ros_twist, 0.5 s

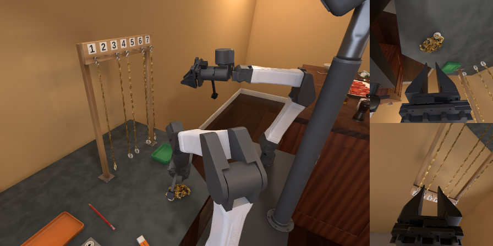R 468 -198 1207, 98 15 -10, -18 91 -38, 32. L 321 73 919, 23 -43 -87, 93 37 6, 20. Camera 30 572 1497, 42 -76 -50, -86 -50 4

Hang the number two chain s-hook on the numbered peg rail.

right_twist: {linear: {x: -0.117, y: -0.200, z: -0.131}, angular: {x: 0.29, y: 0.80, z: -0.51}}
right_gripper: {position: 0.032}
left_twist: {linear: {x: -0.023, y: -0.125, z: -0.139}, angular: {x: 0.08, y: 0.11, z: -0.50}}
left_gripper: {position: 0.020}
